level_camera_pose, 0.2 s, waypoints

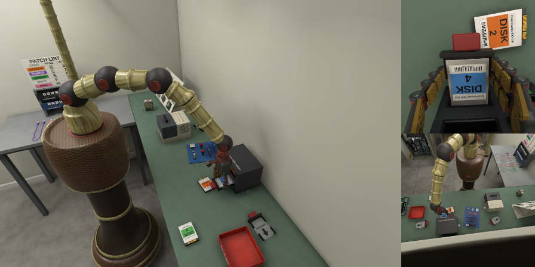R 97 955 822, -2 100 1, -37 -2 93, 75. Base. Camera 1036, -1 60 80, 100 2 0
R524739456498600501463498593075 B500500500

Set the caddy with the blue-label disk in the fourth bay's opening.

R529739457498600501461498592064 B500501500
